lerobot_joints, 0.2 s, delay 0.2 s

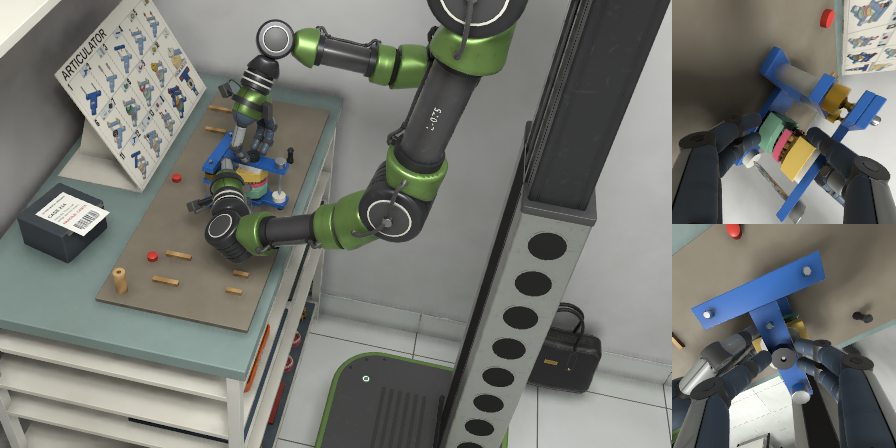R joints -11 -4 104 33 -78 123, 456 -87 993, -1 -1 -100, -38 -93 1, 25, tips 0 -22 145, 12 20 146, -12 21 146. L joints -8 3 59 108 -65 73, 474 -42 929, 13 -81 -57, 43 -48 77, 50, tips 0 34 145, 12 -33 146, -12 -33 146. Torso joints 831. Base. Camera 102 1089 1947, 10 -72 -68, -97 -21 8
{"right_j1.pos": -11.4, "right_j2.pos": -3.8, "right_j3.pos": 103.8, "right_j4.pos": 32.8, "right_j5.pos": -78.0, "right_j6.pos": 122.9, "right_grip.pos": 20, "right_thumb_x.pos": 0.0, "right_thumb_y.pos": -21.9, "right_thumb_z.pos": 144.7, "right_index_x.pos": 11.5, "right_index_y.pos": 19.6, "right_index_z.pos": 145.9, "right_middle_x.pos": -11.5, "right_middle_y.pos": 21.0, "right_middle_z.pos": 146.0, "left_j1.pos": -8.3, "left_j2.pos": 2.5, "left_j3.pos": 59.1, "left_j4.pos": 108.4, "left_j5.pos": -65.4, "left_j6.pos": 73.1, "left_grip.pos": 39, "left_thumb_x.pos": 0.0, "left_thumb_y.pos": 34.0, "left_thumb_z.pos": 145.4, "left_index_x.pos": 11.5, "left_index_y.pos": -32.7, "left_index_z.pos": 146.5, "left_middle_x.pos": -11.5, "left_middle_y.pos": -32.5, "left_middle_z.pos": 146.1, "t1.pos": 830.6, "forward.pos": 0.0, "left.pos": 0.0, "turn_left.pos": 0.0}

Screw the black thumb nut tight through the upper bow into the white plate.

{"right_j1.pos": -9.8, "right_j2.pos": 3.2, "right_j3.pos": 96.0, "right_j4.pos": 41.2, "right_j5.pos": -103.7, "right_j6.pos": 87.6, "right_grip.pos": 19, "right_thumb_x.pos": 0.0, "right_thumb_y.pos": -24.1, "right_thumb_z.pos": 145.7, "right_index_x.pos": 11.5, "right_index_y.pos": 17.2, "right_index_z.pos": 147.0, "right_middle_x.pos": -11.5, "right_middle_y.pos": 16.6, "right_middle_z.pos": 146.5, "left_j1.pos": -8.3, "left_j2.pos": 2.5, "left_j3.pos": 59.2, "left_j4.pos": 108.3, "left_j5.pos": -65.4, "left_j6.pos": 73.1, "left_grip.pos": 39, "left_thumb_x.pos": 0.0, "left_thumb_y.pos": 34.5, "left_thumb_z.pos": 145.2, "left_index_x.pos": 11.5, "left_index_y.pos": -32.6, "left_index_z.pos": 146.7, "left_middle_x.pos": -11.5, "left_middle_y.pos": -31.9, "left_middle_z.pos": 146.0, "t1.pos": 830.6, "forward.pos": 0.0, "left.pos": 0.0, "turn_left.pos": 0.0}
